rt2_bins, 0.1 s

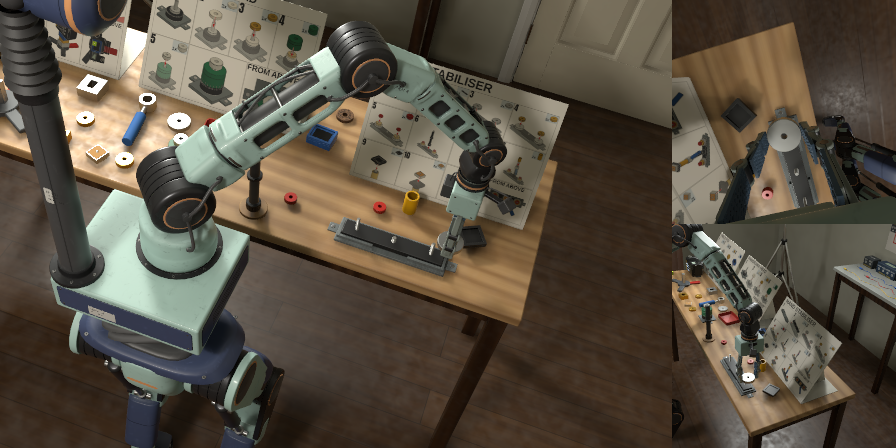R 377 -448 99, 0 0 -100, -100 0 0, 55. Base. Camera -749 -426 1425, 62 13 -77, 32 -94 11

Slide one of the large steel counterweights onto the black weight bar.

0 128 135 126 128 128 128 171 128 128 128
